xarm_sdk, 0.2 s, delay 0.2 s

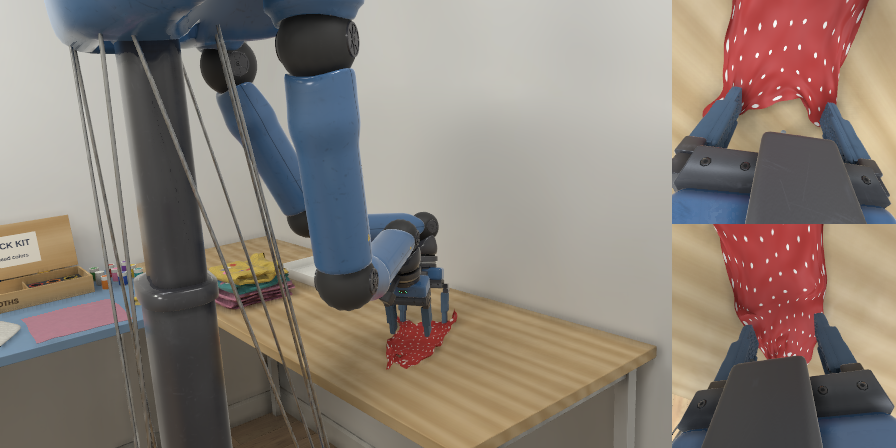R 384 68 855, 16 16 -97, 69 -73 -1, 66. L 499 189 816, -18 -19 -97, -73 68 0, 91. Base. Camera -304 -1041 1368, 42 88 -20, 89 -44 -7
right.set_servo_cartesian([384.0, 67.8, 854.5, -179.5, -13.3, 43.3])
right.set_gripper_position(596)
left.set_servo_cartesian([498.5, 188.8, 816.2, -180.0, -15.2, -133.2])
left.set_gripper_position(827)
base.move(0.0, 0.0, 0.0)

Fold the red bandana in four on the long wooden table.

right.set_servo_cartesian([352.6, 34.5, 854.9, -179.6, -10.3, 36.0])
right.set_gripper_position(456)
left.set_servo_cartesian([497.3, 188.9, 812.0, -180.0, -15.2, -133.3])
left.set_gripper_position(828)
base.move(0.0, 0.1, 0.0)
